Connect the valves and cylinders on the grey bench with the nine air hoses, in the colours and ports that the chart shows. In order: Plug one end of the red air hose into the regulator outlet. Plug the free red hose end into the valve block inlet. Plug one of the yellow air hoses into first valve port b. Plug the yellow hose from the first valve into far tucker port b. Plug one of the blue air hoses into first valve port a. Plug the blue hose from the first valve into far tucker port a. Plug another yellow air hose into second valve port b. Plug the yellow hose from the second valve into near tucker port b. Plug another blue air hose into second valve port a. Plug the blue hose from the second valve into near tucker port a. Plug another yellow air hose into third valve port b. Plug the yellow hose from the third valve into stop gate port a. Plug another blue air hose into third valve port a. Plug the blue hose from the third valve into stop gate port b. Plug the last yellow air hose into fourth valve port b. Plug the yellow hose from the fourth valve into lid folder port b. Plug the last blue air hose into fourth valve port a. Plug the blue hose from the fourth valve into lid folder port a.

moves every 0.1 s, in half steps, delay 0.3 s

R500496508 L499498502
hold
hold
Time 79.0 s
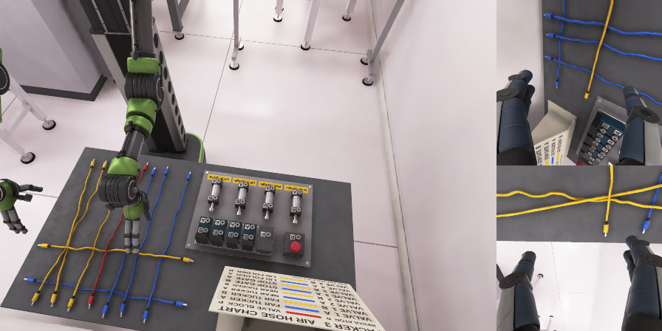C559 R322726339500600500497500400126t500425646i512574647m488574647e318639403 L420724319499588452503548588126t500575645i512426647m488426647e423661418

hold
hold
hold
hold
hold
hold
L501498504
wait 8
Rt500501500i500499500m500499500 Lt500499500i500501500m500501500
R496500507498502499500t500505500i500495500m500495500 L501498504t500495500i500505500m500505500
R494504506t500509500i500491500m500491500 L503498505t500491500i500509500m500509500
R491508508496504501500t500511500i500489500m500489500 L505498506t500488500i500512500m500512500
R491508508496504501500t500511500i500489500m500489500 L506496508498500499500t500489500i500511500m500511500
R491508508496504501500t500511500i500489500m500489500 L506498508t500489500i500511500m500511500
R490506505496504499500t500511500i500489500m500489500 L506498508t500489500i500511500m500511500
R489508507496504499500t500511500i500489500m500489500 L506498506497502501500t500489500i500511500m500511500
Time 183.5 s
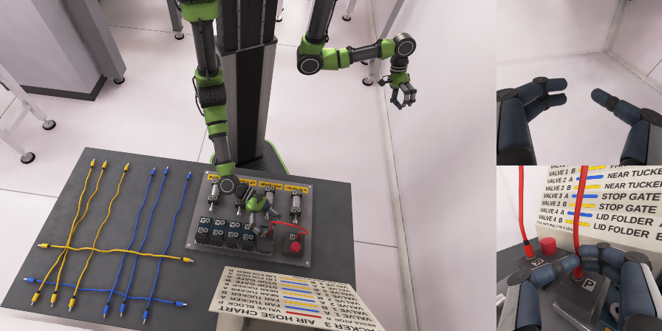C559 R526743326538505408408489462000t500492627i512508631m488509631e471686437 L660707443518547414503588548031t500524629i512476630m488476630e566686488

R499516496
hold
hold
R498512499
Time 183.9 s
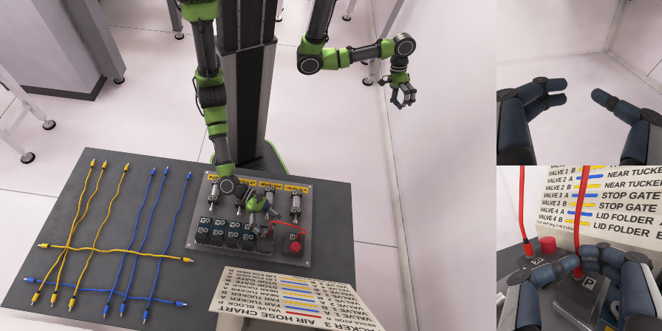C559 R526743326538505408408489462000t500492626i512508630m488509631e472686436 L660706443518547414503588548031t500524629i512476630m488476630e566686488

hold
R497510501
hold
hold
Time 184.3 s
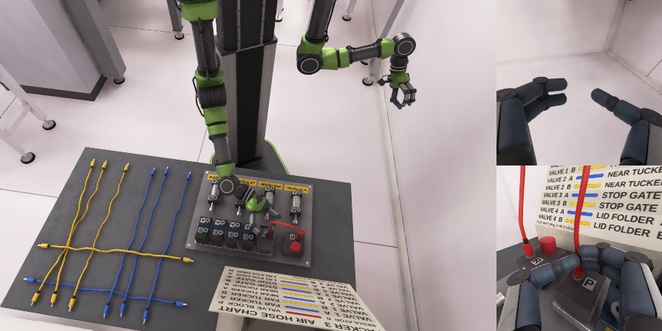C559 R526743326538505408408489462000t500492626i512507630m488509630e471686436 L660706443518547414503588548031t500524629i512476630m488476630e566686488

hold
R497502501
R497496501
R498494499t500505496i500495496m500493495
R498494499t500494501i500506500m500504499
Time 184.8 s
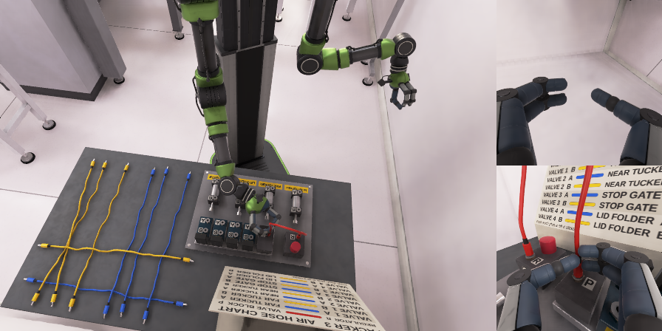C559 R526743326538506408408489462000t500492626i512507630m488509630e471686437 L660706443518547414503588548031t500524629i512476630m488476630e566686488

Rt500486503i500514501m500511500
Rt500484504i500515501m500513501
Rt500486503i500512501m500511501
R499498502t500495501i500505500
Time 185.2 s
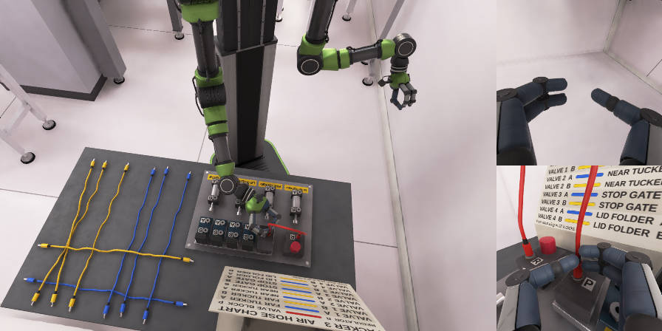C559 R526743326538506408408489462007t500488627i512512630m488512630e471686438 L660707443518547414503588548031t500524629i512476630m488476630e566686488

Rm500502500
R499496504
R495480509
R492464518t500496500i500504500m500504500
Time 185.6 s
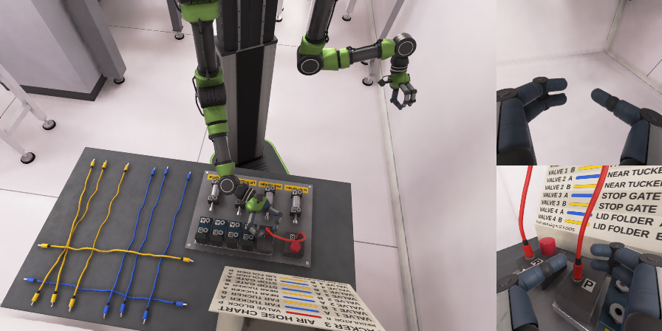C559 R526742326538506408408489462030t500476630i512522631m488522631e471686438 L660706443518547414503588548031t500524629i512476630m488476630e566686488

R486456531t500492500i500508500m500508500
R482456545t500497500i500504500m500504500
R475462559t500491504i500510504m500510504
R469466572t500495503i500504500m500504500
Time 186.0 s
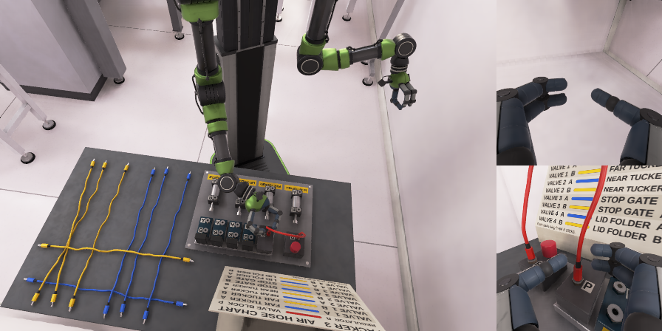C559 R525738328538506408408489462035t500473630i512525631m488525631e470686443 L660707443518547414503588548031t500524629i512476630m488476630e566686488

R464472587t500489509i500511509m500511509
R459474596501502496500t500488513i500509512m500509512
R455464591514512490500i500508512
R449448576527524481500
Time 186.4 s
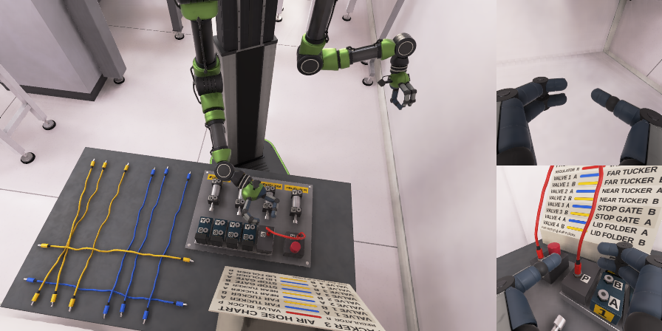C559 R521733338538507408408489462051t500465634i512533633m488533634e467685457 L660707443518547414502588548031t500524629i512476630m488476630e566686488

R447424548537536474500i500503503m500503503
R444408518544542468500t500501500i500502501m500502501
R444404478542544465500t500501499i500501500
R444414443543546463500t500504495i500496495m500496495
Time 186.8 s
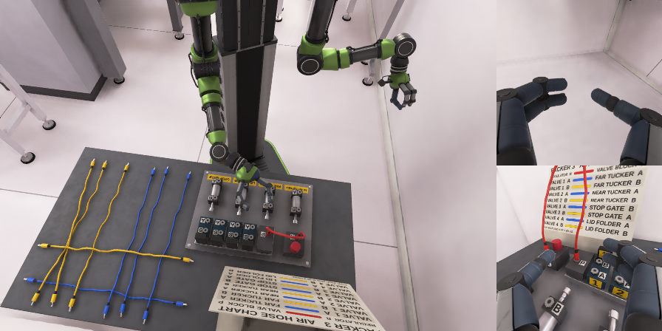C559 R513726351529515406404500471070t500455645i512542645m488542645e463681475 L660706443518547414503588548031t500524629i512476630m488476630e566686488

R441438413543546463500t500503500i500497500m500497500
R436462396544546461500t500509499i500493499m500493499
R426492395545546462500t500504493i500496493m500496493
R417516403547546464500t500502493i500497493m500497493
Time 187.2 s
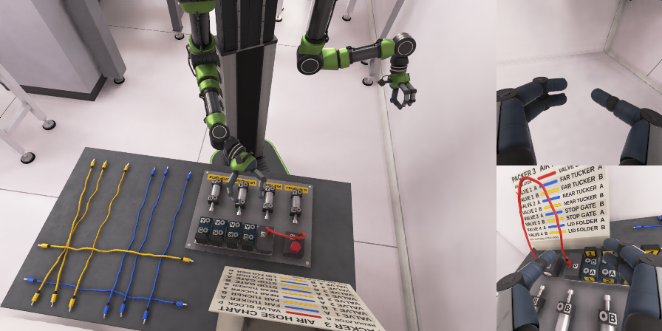C559 R504712345511535407403522497065t500458643i512540643m488540643e462680478 L660706443518547414503588548031t500524629i512476630m488476630e566686488

R407536416549546465500t500500493i500500493m500499493
R399548427548546467500t500502493i500498493m500498493
R394554436547546469500t500504493i500496493m500496493
R393558441549546469500t500505494i500496495m500496495
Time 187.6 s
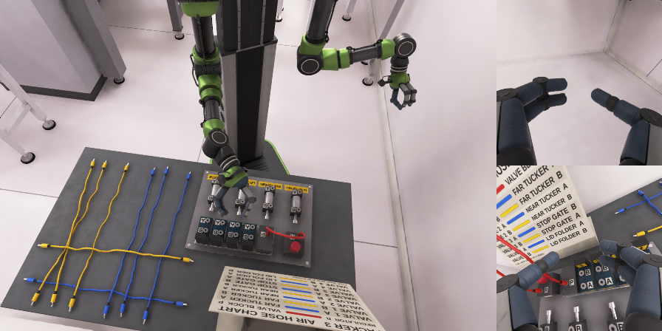C559 R491714328498557418412538529056t500462637i512536638m488536637e467684465 L660707443518547414502588548031t500524629i512476630m488476630e566686488

R393558448549546471500t500505497i500495498m500496498
R395558453551548472500t500505499i500496499m500496499
R400556458550548474500t500505500i500496500m500495500
R405554462550548474500t500505500i500495500m500495500
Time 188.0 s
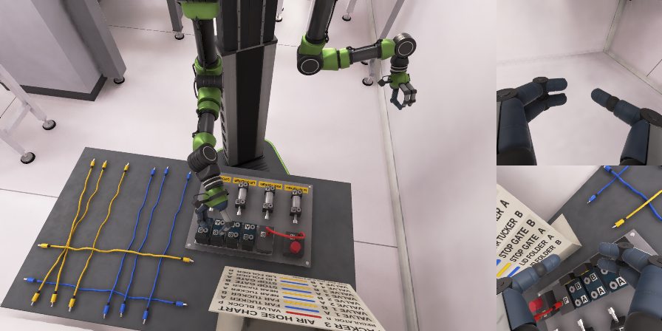C559 R474723318491578438430540559047t500468630i512531631m488531631e469686450 L660707443518547414503588548031t500524629i512476630m488476630e566686488

R410556466550548476500t500505500i500495500m500495500
R417558470549550478500t500505498i500496499m500497499
R426564475551550478500t500502500i500498500m500498500
R440570479548548479500t500504499i500497499m500497499
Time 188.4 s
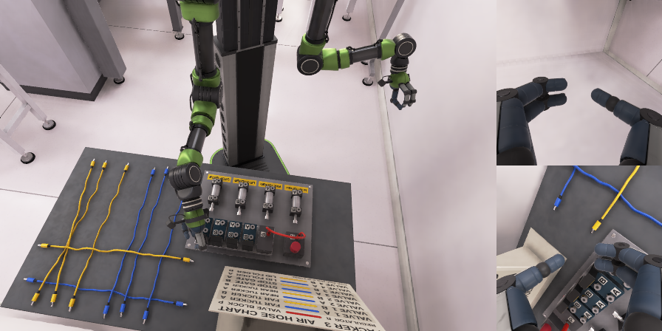C559 R459733312491593464454528584035t500473630i512526631m488526631e467685432 L660707443518547414503588548031t500524629i512476630m488476630e566686488

R458570487541540481500t500499501i500499500m500499500
R473566494531532487500
R487544500
R495522503
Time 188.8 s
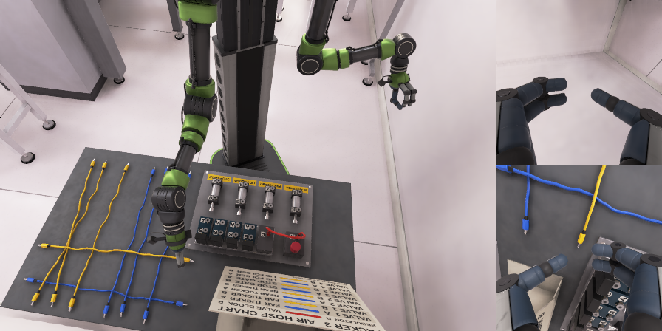C559 R448745308497600492481507598029t500477629i512523630m488523630e463681414 L660706443518547414503588548031t500524629i512476630m488476630e566686488

R499506504
hold
R499498502500500500500
hold
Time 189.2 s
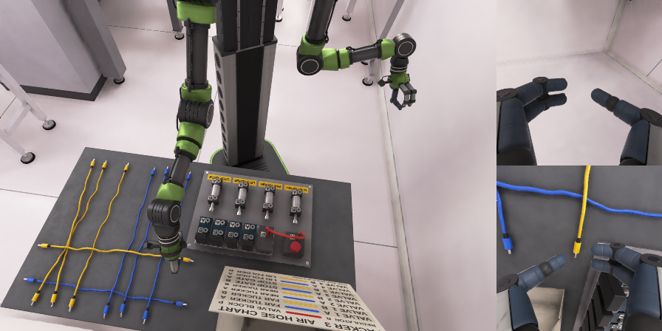C559 R447751309500600500489500599031t500475630i512523630m488523630e462679409 L660706443518547414503588548031t500524629i512476630m488476630e566686488

R500512500500506500500
R499534502500518500500
R499560502500526500500
R499578502498528499500
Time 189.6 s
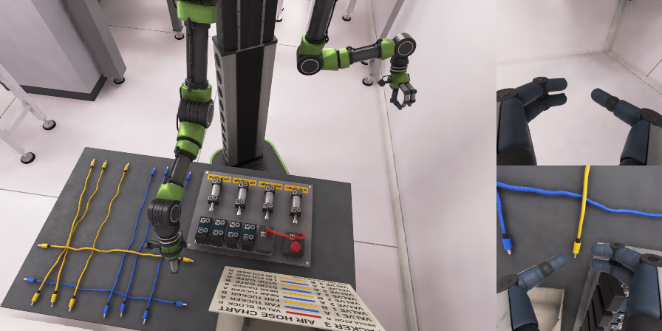C559 R446751308500600500489500599031t500475630i512523630m488523630e462678409 L660706443518547414503588548031t500524629i512476630m488476630e566686488

R499578502498522499500
R499568504
R499546502
hold
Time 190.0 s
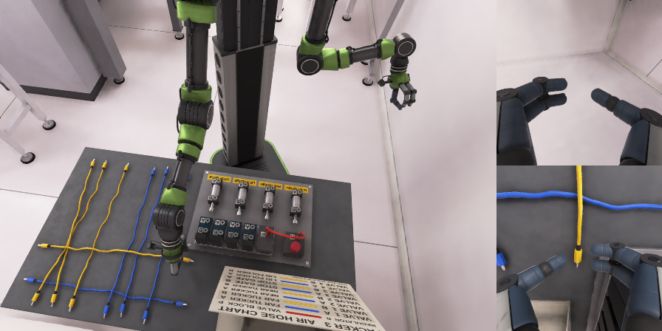C559 R446762308500600501503499600031t500475630i512523630m488523630e462677406 L660706443518547414503588548031t500524629i512476630m488476630e566686488

R499510502
hold
Rm500501501
hold
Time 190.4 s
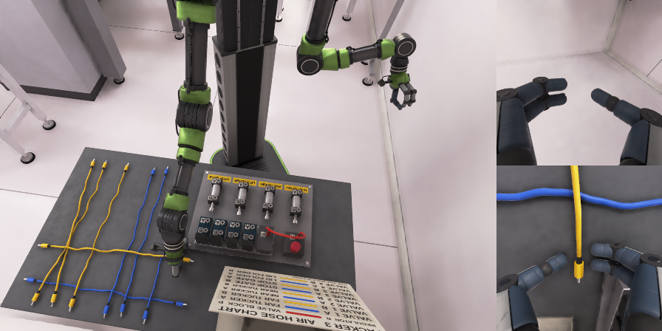C559 R446767308500600500506500600031t500475630i512523630m488523630e461676403 L660706443518547414503588548031t500524629i512476630m488476630e566686488

Rm500502502
Rt500505500i500495500m500497501
R501502504m500496501
Rt500505500
Rt500505500i500495500m500496501
Rt500505500i500495500m500496501
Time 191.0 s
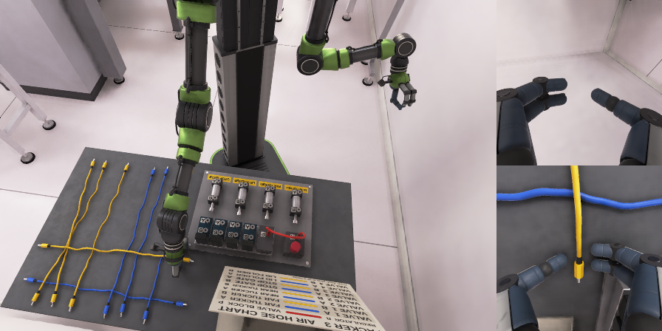C559 R446767308501600500506500600027t500477630i512521630m488522630e461676403 L660707443518547414503588548031t500524629i512476630m488476630e566686488

Rt500505500m500496500
Rt500505500i500495500m500495500
Rt500505500i500495500m500495500
Rt500505500i500495500
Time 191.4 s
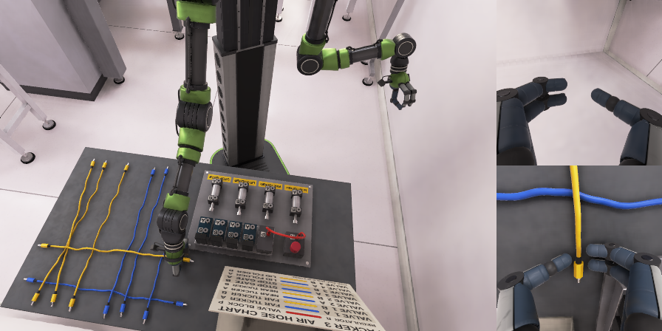C559 R446767308500600500506500600016t500483629i512516630m488518631e461676403 L660706443518547414503588548031t500524629i512476630m488476630e566686488

Rt500505500i500495500m500495500
Rt500505500i500495500m500495500
Rt500500499i500495500m500495500
Rt500499500i500494500m500499500
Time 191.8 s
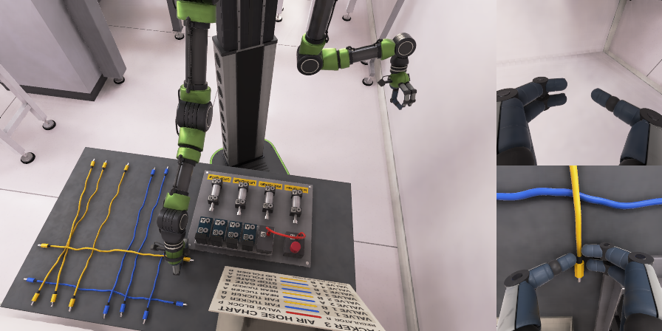C559 R446767309501600500506499600007t500489630i512510630m488516631e461676403 L660707443518547414503588548031t500524629i512476630m488476630e566686488

Ri500494499m500500499
Ri500494499
Rt500501499i500498499m500499500
Rt500507495i500494496m500495498
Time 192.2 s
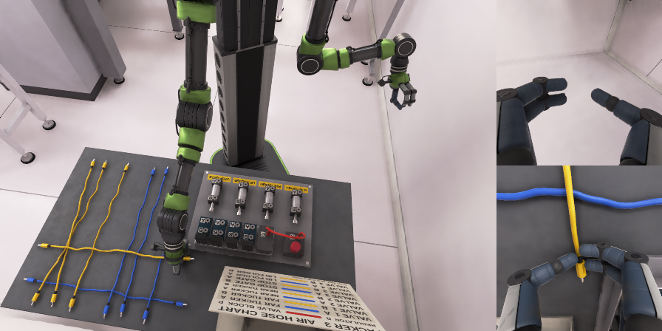C559 R446767308501600500506500600005t500488630i512507632m488513631e461676403 L660707443518547414503588548031t500524629i512476630m488476630e566686488

Rt500513491i500490493m500491496
Rt500517488i500487491m500488494
hold
R499496502t500514491i500488493
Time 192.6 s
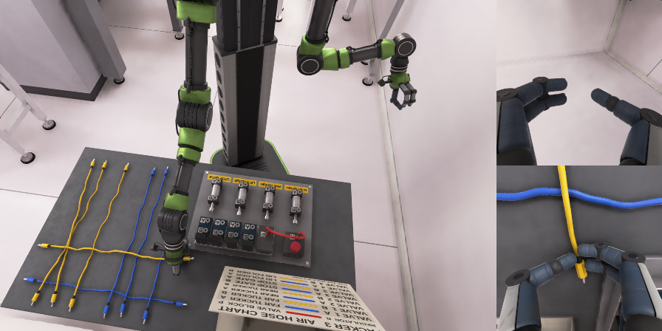C559 R446767308500600500506500600003t500489629i512506631m488513630e461676403 L660706443518547414503588548031t500524629i512476630m488476630e566686488

R499490504i500488492
R499478504t500512492i500487491
R499462502
R499448502
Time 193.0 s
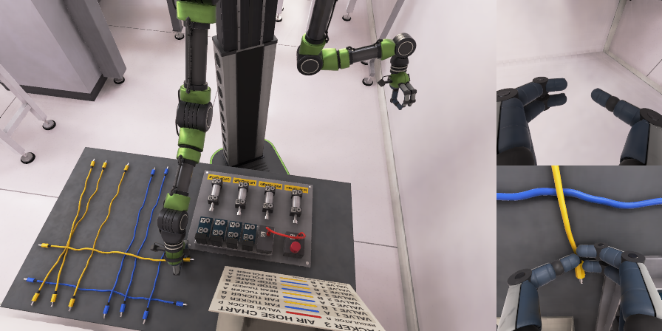C559 R446767308500600500506500600000t500492627i512506632m488511629e461676404 L660706443518547414503588548031t500524629i512476630m488476630e566686488

R499442502500498500500
R499450502
R499466502
R499484502500498500500m500490494
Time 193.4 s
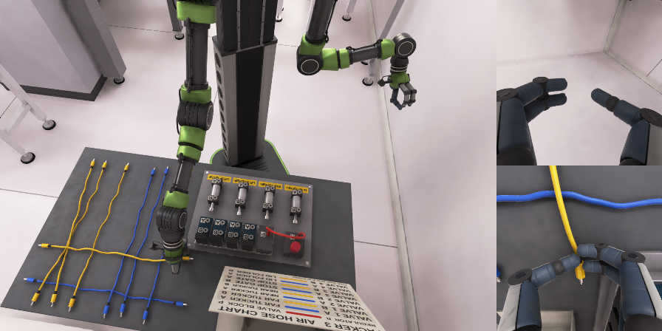C559 R446762309500600500506500600000t500492627i512506632m488511630e462678407 L660706443518547414503588548031t500524629i512476630m488476630e566686488

hold
R499498502
hold
hold
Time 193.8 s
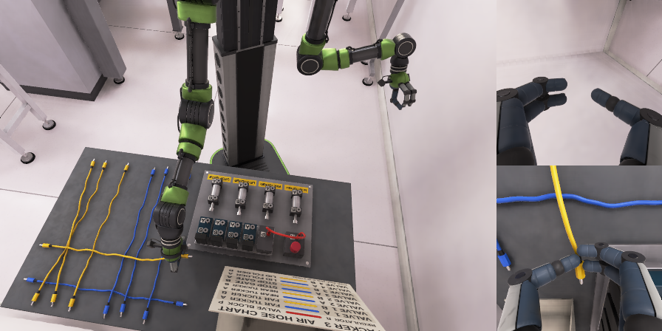C559 R446756309500600500505500600000t500492627i512506632m488511630e462678408 L660706443518547414503588548031t500524629i512476630m488476630e566686488

hold
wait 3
R506480487489484507500
R515462473477468512500
R526444462467454519500
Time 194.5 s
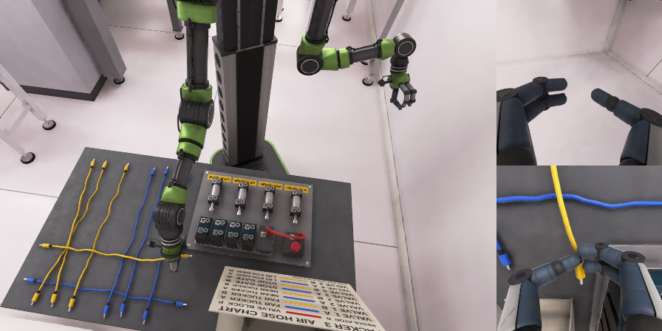C559 R446757309500600500504500600000t500492627i512506631m488511630e462678408 L660706443518547414503588548031t500524629i512476630m488476630e566686488

R537438461462448522500
R547436469459446525500
R558438476457446524500
R566438489456448526500
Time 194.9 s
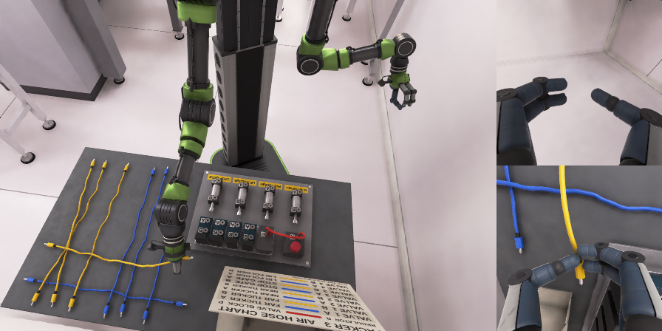C559 R449750303493599485483514598000t500492627i512506631m488511630e464680413 L660706443518547414503588548031t500524629i512476630m488476630e566686488

R575440500456448526500
R584438514454450527500
R588436525453450529500
R593434537451452531500
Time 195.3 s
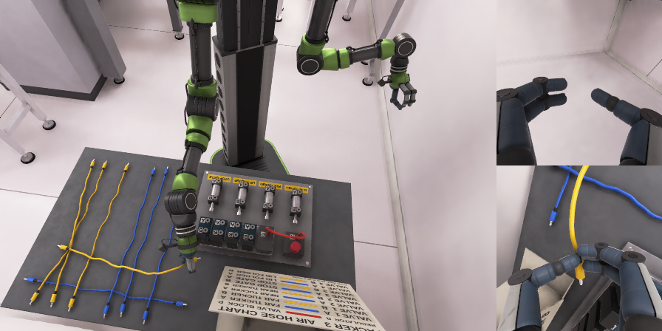C559 R459740300488591460453531583000t500492627i512506631m488511630e467683422 L660706443518547414503588548031t500524629i512476630m488476630e566686488

R596430547451454531500
R599426558451456531500
R599422566450456533500
R600420575450456533500
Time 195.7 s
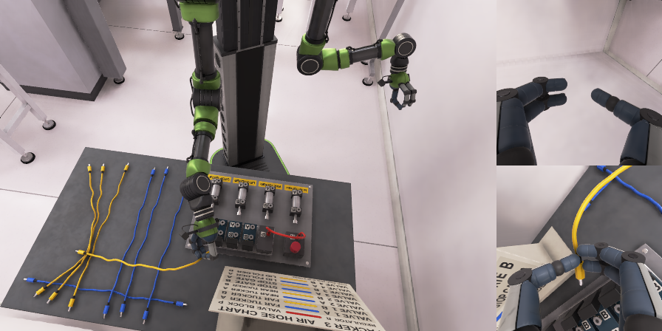C559 R474729304489575434428539557000t500492627i512506631m488511630e469686436 L660706443518547414503588548031t500524629i512476630m488476630e566686488

R598418581448458534500
R596416589448460534500
R589420591445462535500
R575432588444468537500
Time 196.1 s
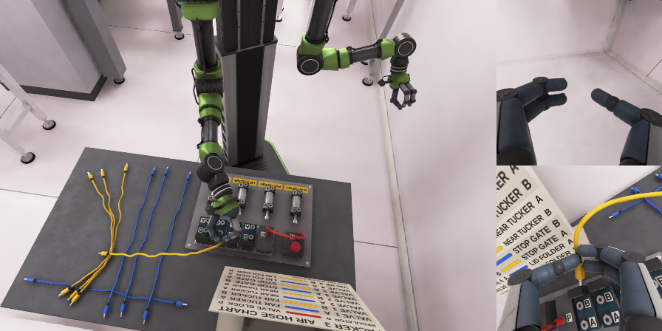C559 R491716314495552415411536527000t500492627i512506631m488511630e468686452 L660707443518547414503588548031t500524629i512476630m488476630e566686488

R555456578446474538500
R531508549453484536500
R514560515460494534500
R516600484471500526500
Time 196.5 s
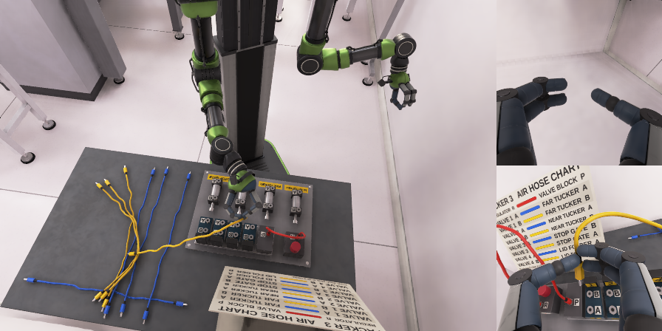C559 R504704328504525403402521501000t500492627i512506632m488511630e464684466 L660707443518547414502588548031t500524629i512476630m488476630e566686488

R524612463481502521500
R525600460
R519580466495500509500
R510562474
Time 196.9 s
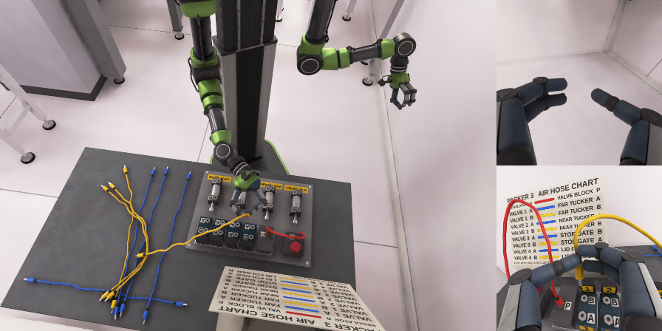C559 R507716328504507400400505496000t500492627i512506631m488511630e464684461 L660706443518547414503588548031t500524629i512476630m488476630e566686488

R505552478
R500534485
hold
hold
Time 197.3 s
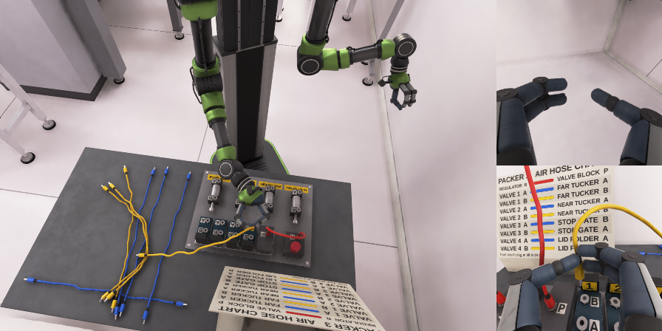C559 R510728323504505400400501496000t500492627i512506631m488511630e467686451 L660707443518547414503588548031t500524629i512476630m488476630e566686488

hold
hold
hold
hold
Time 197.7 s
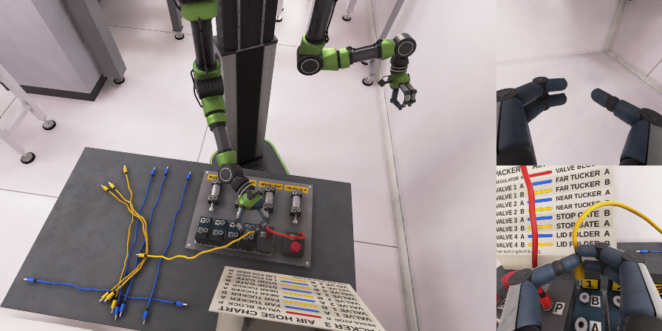C559 R510730322504505400400501496000t500492627i512506631m488511630e468686449 L660707443518547414502588548031t500524629i512476630m488476630e566686488

hold
R499502502
R497512503
R496524505497500503500
